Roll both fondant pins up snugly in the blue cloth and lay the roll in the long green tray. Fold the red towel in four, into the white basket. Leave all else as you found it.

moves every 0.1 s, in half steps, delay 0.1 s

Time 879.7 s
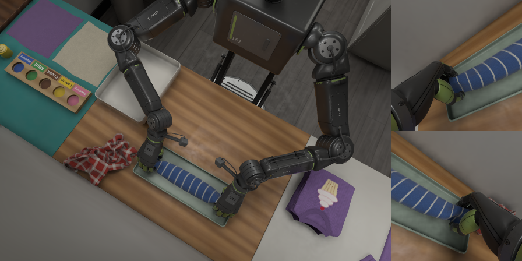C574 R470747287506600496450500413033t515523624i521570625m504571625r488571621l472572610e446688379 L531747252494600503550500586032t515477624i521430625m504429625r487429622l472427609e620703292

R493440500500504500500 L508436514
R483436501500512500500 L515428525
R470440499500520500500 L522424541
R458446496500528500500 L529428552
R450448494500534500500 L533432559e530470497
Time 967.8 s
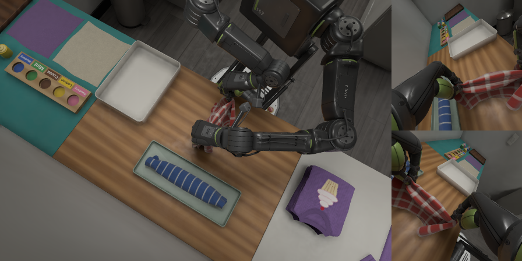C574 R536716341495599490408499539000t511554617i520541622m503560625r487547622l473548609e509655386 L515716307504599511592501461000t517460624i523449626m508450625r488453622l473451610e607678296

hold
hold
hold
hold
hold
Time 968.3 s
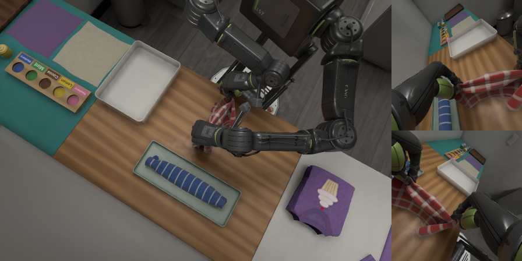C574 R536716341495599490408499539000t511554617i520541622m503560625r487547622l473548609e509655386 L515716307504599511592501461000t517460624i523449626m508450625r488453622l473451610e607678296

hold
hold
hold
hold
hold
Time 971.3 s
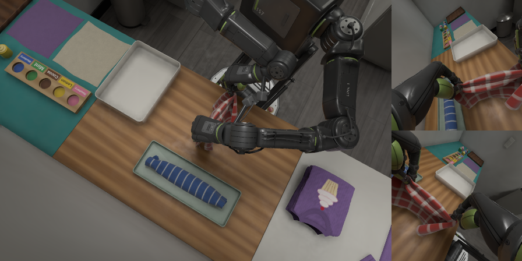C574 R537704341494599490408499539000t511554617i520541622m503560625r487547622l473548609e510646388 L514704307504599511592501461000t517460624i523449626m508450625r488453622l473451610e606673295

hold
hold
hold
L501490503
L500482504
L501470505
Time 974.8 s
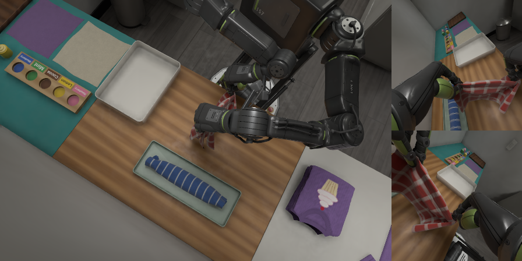C574 R537704341496599490405499532000t511554617i520541622m503560625r487547622l473548609e509645389 L516689310504599511592501461000t517460624i523450626m508450625r488453622l473451610e605667295

R501498503503472499500 L498522496
R500498504503470499500 L496524495
R498498503502470501500 L496522495e503504499
R501498503502470501500 L497522498
R502498504503470499500 L497520498
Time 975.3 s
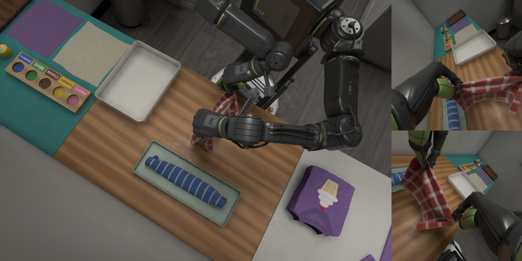C574 R536704341498600491400499509000t511554617i520541622m503560625r487547622l473548609e506644391 L515695308504599511592500461000t517460624i523450626m508450625r488453622l473451610e605669295

R501498503503470499500 L497518498
R501498503504470500500 L497518498
R500498504504472500500 L498516499
R501498505502478501500 L498510499
R502498504500486500500 L498506499
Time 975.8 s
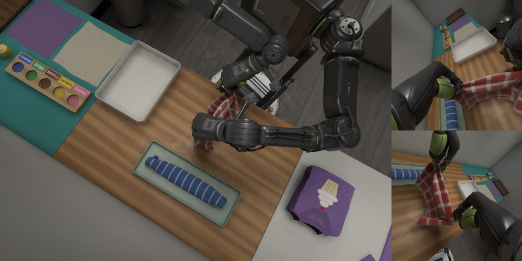C574 R536704341500600495402499483000t511554617i521542623m503560625r487547622l473548609e503642394 L515701307504599511592500461000t517460624i523450626m508449625r488453622l473451610e606672295

hold
hold
R503498506500498500500
hold
hold
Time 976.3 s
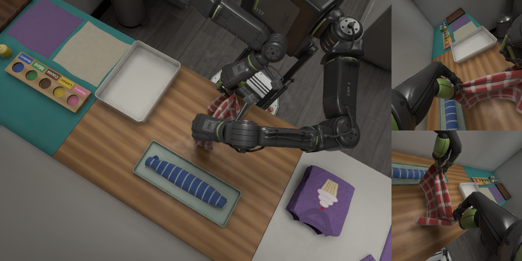C574 R536704341500600494402499478000t511554617i521543623m503560625r487547622l473548609e502642395 L515702307504599511592500461000t517460624i523450626m508449625r488453622l473451610e606672295

hold
R502500504
hold
hold
hold
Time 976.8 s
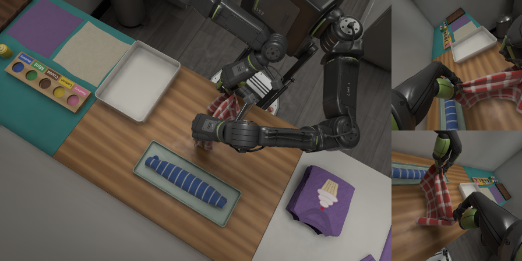C574 R536704341500600494402499478000t511554617i521543623m503560625r487547622l473548609e502642395 L515702307504599511592500461000t517460624i523450626m508449625r488453622l473451610e606672295

hold
hold
hold
hold
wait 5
B501497500
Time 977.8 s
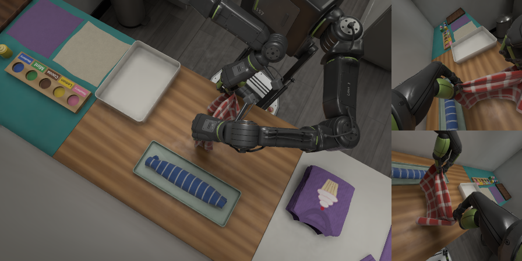C574 R536704341500600494402499478000t511554617i521543623m503560625r487547622l473548609e502642395 L515702307504599511592500461000t517460624i523450626m508449625r488453622l473451610e606672295

B502489501
B505477503
B508465505
B511455506
B512446507
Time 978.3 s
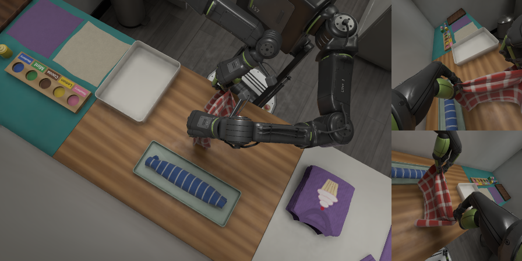C574 R528704347500600495403499477000t511554617i521543623m503560625r487547622l473548609e489642402 L507701313504599511592501462000t517460624i523449626m508449625r488453622l473451610e595672304

B514440508
R504498505 B515437508
B515437508
B514440508
B513443508
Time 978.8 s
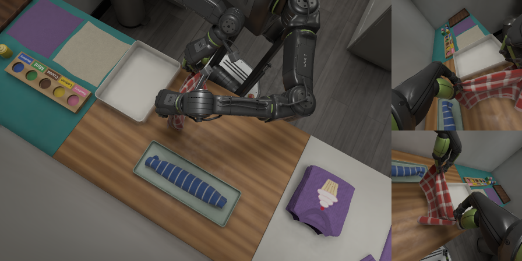C574 R502704365501600494403499474000t511554617i521543623m503560625r487547622l473548609e463642418 L481702330504599511593500464000t517460624i523450626m508449625r488453622l473451610e571672323

B512449507
B510457506
B507468504
B504479502
B502491501
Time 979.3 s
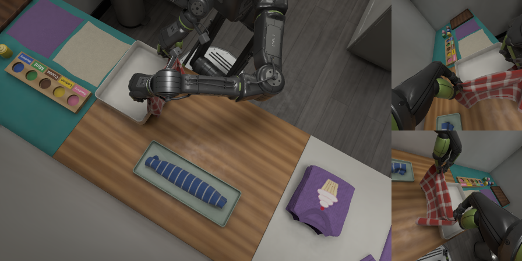C574 R484704376501600494404499472000t511554617i521543623m503560625r487547622l473548609e447642427 L464702341504599511594500466000t517460624i523450626m508449625r488453622l473451610e557672334

hold
hold
hold
hold
hold
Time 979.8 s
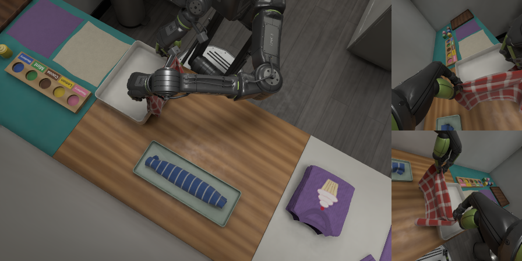C574 R484704376500600495404499472000t511554617i521543623m503560625r487547622l473548609e445642428 L464702341503599511594501467000t517460624i523450626m508449625r488453622l473451610e555672335

hold
hold
hold
R501498503 L501498503
hold
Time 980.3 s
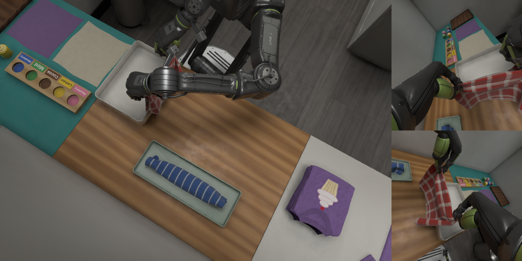C574 R483704377501600494404499472000t511554617i521543623m503560625r487547622l473548609e445642428 L463702341503599511594500467000t517460624i523450626m508449625r488453622l473451610e555672335

hold
hold
hold
hold
hold
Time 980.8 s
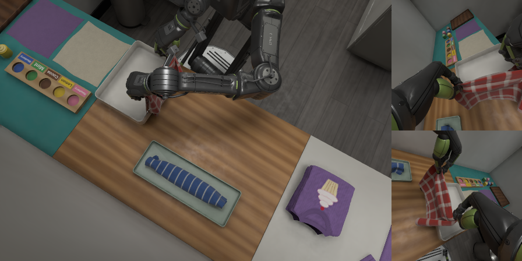C574 R483704377501600495404499472000t511554617i521542623m503560625r487547622l473548609e445642428 L463702342503599511594501467000t517460624i523450626m508449625r488453622l473451610e555672335

hold
hold
hold
hold
hold
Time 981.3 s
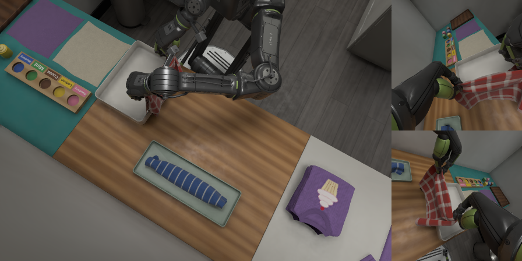C574 R483704377501600495404499472000t511554617i521542623m503560625r487547622l473548609e445642428 L463702342503599511594501467000t517460624i523450626m508449625r488453622l473451610e555672335

hold
R497504505498504499500 L495504504
R492512509498506499500 L490512508
R484524516498512499500 L481526512
R477534519497516498500 L475538515
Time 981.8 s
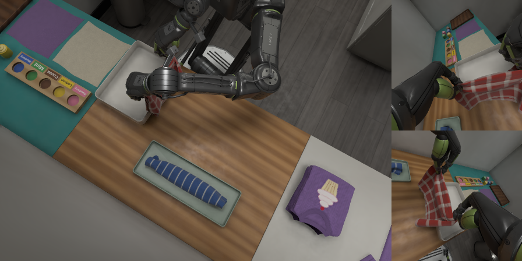C574 R482705377501600494403499474000t511554617i521542623m503560625r487547622l473548609e444643428 L463703342503599511594501467000t517460624i523450626m508449625r488453622l473451610e555673336

R472540520497518498500e475540504 L471546518
R469542521497520498500e473552503 L470548519498500499500
R470544524496520500500e474548505 L469548521
R470544524496520500500e482524508 L468546523499500497500
R467542525497518498500e480506514 L465544524
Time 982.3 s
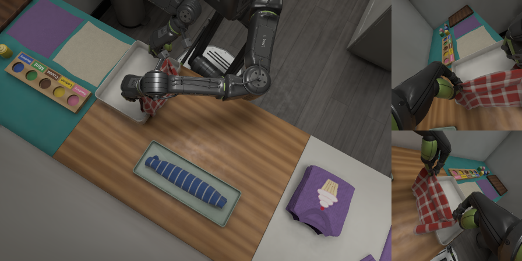C574 R475716381501600491400500490000t511554617i521542622m503560625r487547622l473548609e438652429 L455715346504599510594500466000t517460624i523450626m508449625r488453622l473451610e549678337

R462536524498516496500e478506517 L462540524498500499500
R459536527499514495500e470512524 L460538525498500496500
R459536527499510495500 L459536527497498494500
R456534527499510495500 L456534527
R458534528500510493500 L458534528498500496500
